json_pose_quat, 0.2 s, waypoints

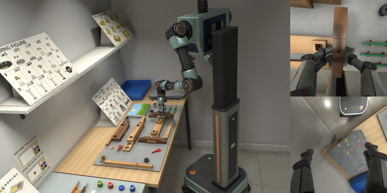R 433 -238 233, 0 0 -100, 0 100 0, 126, tips 0 -75 146, 12 74 147, -12 74 147. L 266 273 84, 9 6 -99, 56 -83 0, 25, tips 0 21 145, 12 -21 146, -12 -21 146. Base. Camera -980 1276 992, 74 -52 -42, -62 -77 -15
{"right": {"position": [0.433, -0.238, 0.233], "rotation": [0.001, 0.000, -1.000, 0.001], "gripper": 0.126, "thumb": [0.000, -0.075, 0.146], "index": [0.012, 0.074, 0.147], "middle": [-0.012, 0.074, 0.147]}, "left": {"position": [0.266, 0.273, 0.084], "rotation": [0.014, -0.956, -0.290, -0.049], "gripper": 0.025, "thumb": [0.000, 0.021, 0.145], "index": [0.012, -0.021, 0.146], "middle": [-0.012, -0.021, 0.146]}, "base": [0.000, 0.000, 0.000]}

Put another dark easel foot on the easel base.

{"right": {"rotation": [0.000, 0.000, -1.000, 0.001]}, "left": {"position": [0.266, 0.272, 0.082], "rotation": [0.017, -0.955, -0.292, -0.051], "gripper": 0.009, "thumb": [0.000, 0.005, 0.139], "index": [0.012, -0.008, 0.142], "middle": [-0.012, -0.008, 0.142]}}
